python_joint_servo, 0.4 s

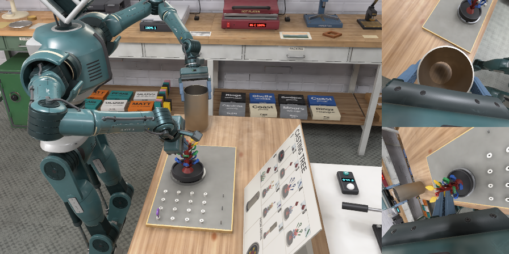R joints 108 67 -122 108 122 -43 24, 459 -221 160, 19 60 -78, 2 -79 -61, 3. L joints 113 52 -131 111 -61 35 -37, 455 147 148, 14 -54 -83, -96 -26 0, 99. Torso joints 483. Base. Camera 631 -1253 866, -12 85 -52, 99 13 -2
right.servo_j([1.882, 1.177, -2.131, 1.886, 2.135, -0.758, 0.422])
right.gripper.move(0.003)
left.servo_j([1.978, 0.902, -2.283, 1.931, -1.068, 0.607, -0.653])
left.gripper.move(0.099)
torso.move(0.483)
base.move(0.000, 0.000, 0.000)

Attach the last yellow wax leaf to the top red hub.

right.servo_j([1.882, 1.180, -2.131, 1.888, 2.134, -0.758, 0.422])
right.gripper.move(0.018)
left.servo_j([1.985, 0.907, -2.282, 1.936, -1.068, 0.611, -0.651])
left.gripper.move(0.086)
